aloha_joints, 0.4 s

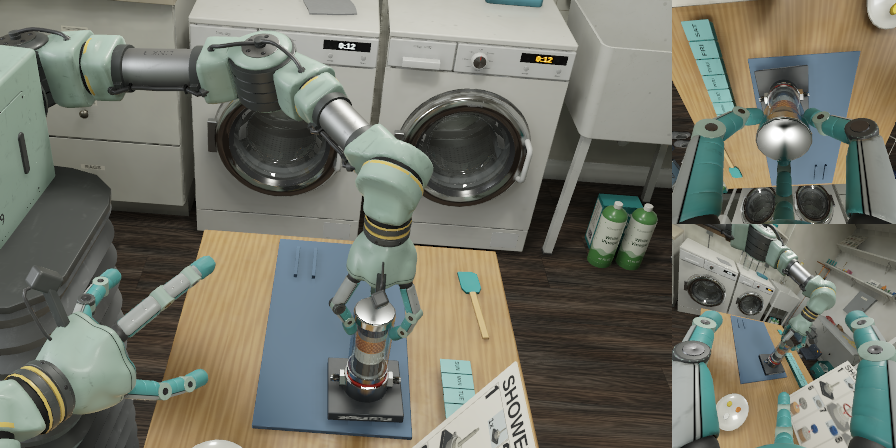R joints 15 49 24 133 -90 79 -132, 385 -226 343, 43 90 -12, 90 -43 1, 142, tips 0 -82 147, 71 41 147, -71 41 147. L joints 100 2 -104 56 -105 101 -129, 601 -2 159, 0 0 -100, -86 -51 0, 53, tips 0 34 146, 30 -17 146, -30 -17 146. Torso joints 430. Camera 582 -800 899, -5 81 -59, 99 11 7
[1.738, 0.037, -1.819, 0.976, -1.839, 1.764, -2.247, 0.37, 0.000, 0.034, 0.146, 0.030, -0.017, 0.146, -0.030, -0.017, 0.146, 0.259, 0.856, 0.422, 2.314, -1.562, 1.386, -2.300, 1.00, 0.000, -0.082, 0.147, 0.071, 0.041, 0.147, -0.071, 0.041, 0.147, 0.430]

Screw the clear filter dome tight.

[1.738, 0.036, -1.819, 0.973, -1.837, 1.766, -2.251, 0.44, 0.000, 0.039, 0.146, 0.034, -0.020, 0.146, -0.035, -0.020, 0.147, 0.260, 0.856, 0.420, 2.314, -1.563, 1.386, -2.299, 1.00, 0.000, -0.082, 0.147, 0.071, 0.041, 0.147, -0.071, 0.041, 0.147, 0.430]
